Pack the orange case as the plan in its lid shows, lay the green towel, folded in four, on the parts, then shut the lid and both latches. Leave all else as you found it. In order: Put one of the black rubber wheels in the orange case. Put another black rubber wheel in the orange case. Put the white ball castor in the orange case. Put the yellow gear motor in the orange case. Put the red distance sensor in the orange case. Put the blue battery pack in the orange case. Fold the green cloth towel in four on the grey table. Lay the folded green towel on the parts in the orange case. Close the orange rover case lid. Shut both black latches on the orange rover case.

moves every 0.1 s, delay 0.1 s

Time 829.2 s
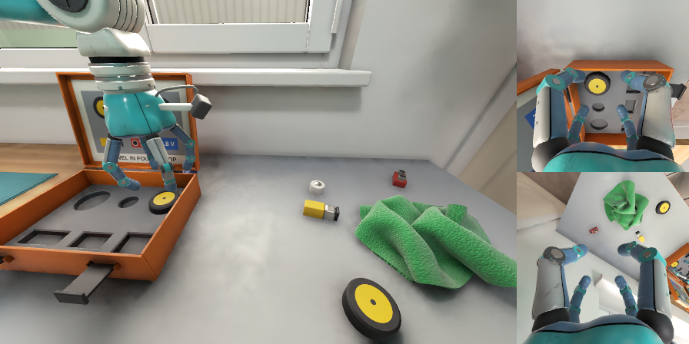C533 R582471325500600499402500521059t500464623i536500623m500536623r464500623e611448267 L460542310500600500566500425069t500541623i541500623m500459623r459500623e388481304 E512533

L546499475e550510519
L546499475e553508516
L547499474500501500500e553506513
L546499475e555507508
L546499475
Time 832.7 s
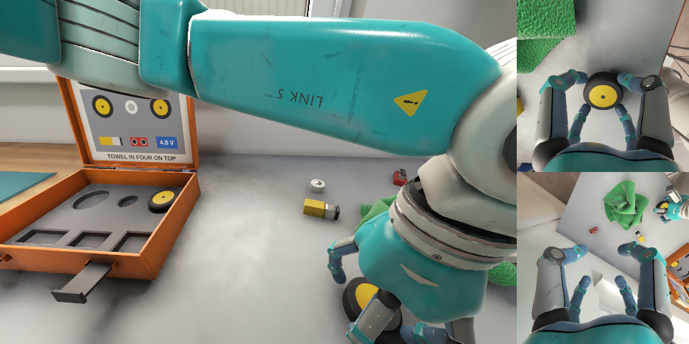C533 R582471325500600499402500521059t500464623i536500623m500536623r464500623e611448267 L531561273500600501566501425058t500535623i536500623m500464623r464500623e466498302 E512533

Lt500495500i495500500m500505500r505500500
Lt500499500i499500500m500501500r501500500
Lt500491497i487500496m500513496r513500496
Lt500483493i475500490m500526490r525500490
Lt500476490i467500484m500534484r533500484
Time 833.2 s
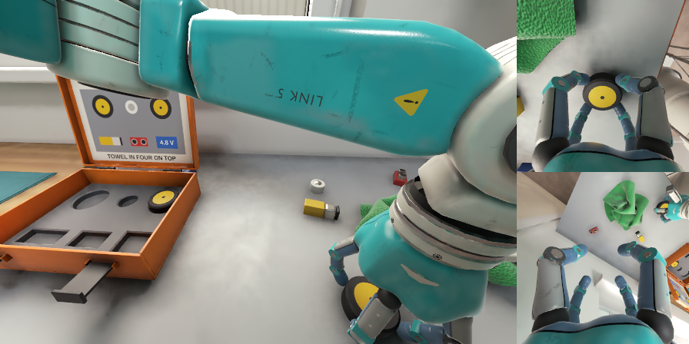C533 R582471325500600499402500521059t500464623i536500623m500536623r464500623e611448267 L531561273500600501566501425052t500532623i533500623m500467623r468500623e466498302 E512533

hold
Lm500532485r531500485
hold
hold
hold
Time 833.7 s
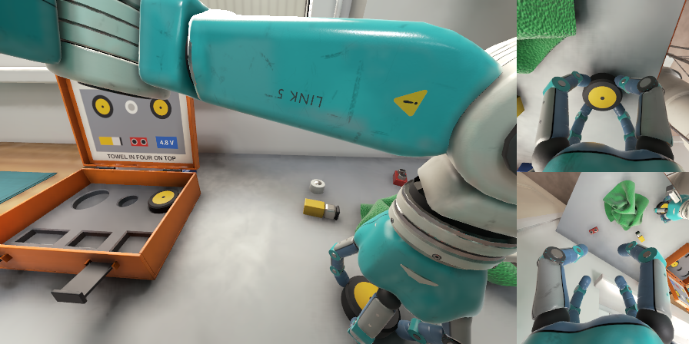C533 R582471325500600499402500521059t500464623i536500623m500536623r464500623e611448267 L531561273500600501566501425049t500531623i532500623m500468623r469500623e466498302 E512533

hold
L499489499
L499478499
L499465500e500486505
L496458501500498501500e498484506
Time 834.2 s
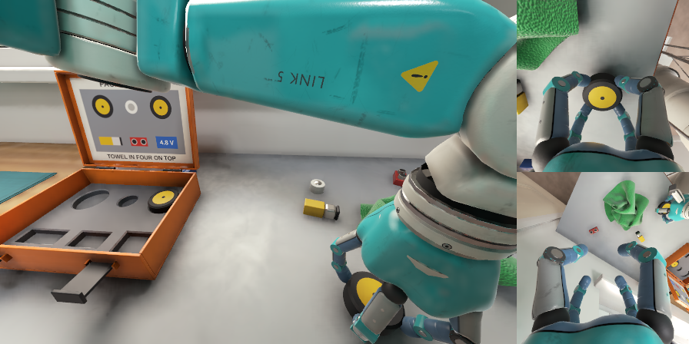C533 R582471325500600499402500521059t500464623i536500623m500536623r464500623e611448267 L531557273500600501566500425049t500531623i532500623m500468623r469500623e466495303 E512533

L482463506500487501500
L468473511500475500500
L457486516500467499500
L452495517500463500500
L451499517499462500500
